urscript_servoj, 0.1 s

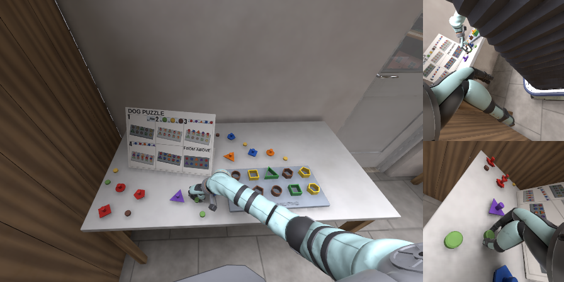R joints 25 15 -35 72 57 -57 -12, 454 -57 772, 0 0 -100, 59 81 0, 8, tips 13 25 104, 13 54 105, 5 37 59. L joints -53 15 18 121 93 -81 -64, 68 331 814, 0 0 -100, -62 79 0, 81, tips 13 10 103, 18 -89 104, 3 -90 105. Torso joints 352. Base. Head -15 43. Camera 87 -20 1486, 69 -19 -70, -25 -97 1
servoj([0.4365, 0.2580, -0.6082, 1.2576, 0.9911, -0.9998, -0.2050]) # right
rq_move(230) # right
set_thumb([0.013, 0.025, 0.104]) # right
set_index([0.013, 0.054, 0.105]) # right
set_middle([0.005, 0.037, 0.059]) # right
servoj([-0.9187, 0.2685, 0.3129, 2.1122, 1.6282, -1.4053, -1.1235]) # left
rq_move(0) # left
set_thumb([0.013, 0.010, 0.103]) # left
set_index([0.018, -0.089, 0.104]) # left
set_middle([0.003, -0.090, 0.105]) # left
set_torso([0.352])
set_base([0.000, 0.000, 0.0000])
set_head([-0.2562, 0.7463])

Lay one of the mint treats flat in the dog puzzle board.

servoj([0.4351, 0.2697, -0.6027, 1.3091, 0.9926, -1.0456, -0.1610]) # right
rq_move(255) # right
set_thumb([0.015, 0.046, 0.096]) # right
set_index([0.017, 0.033, 0.097]) # right
set_middle([0.005, 0.037, 0.056]) # right
